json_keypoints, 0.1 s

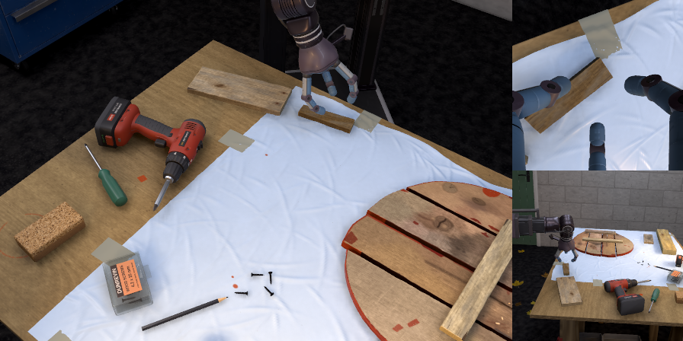R 563 -159 73, 26 38 -89, 97 -12 22, 61, tips 0 -39 147, 34 19 146, -34 19 147. Camera 1500 -462 918, -66 9 -75, 13 99 0
{"arm": {"points": [532.3, -204.1, 180.1, 523.6, -153.8, 64.1, 602.3, -163.8, 82.4], "thumb": [0.0, -38.6, 146.5], "index": [33.7, 19.3, 146.4], "middle": [-33.7, 19.1, 146.8]}}

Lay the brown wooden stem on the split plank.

{"arm": {"points": [528.4, -206.5, 180.3, 519.7, -156.3, 64.3, 598.5, -164.8, 83.3], "thumb": [0.0, -38.4, 146.5], "index": [33.2, 19.4, 145.9], "middle": [-33.5, 18.9, 146.8]}}
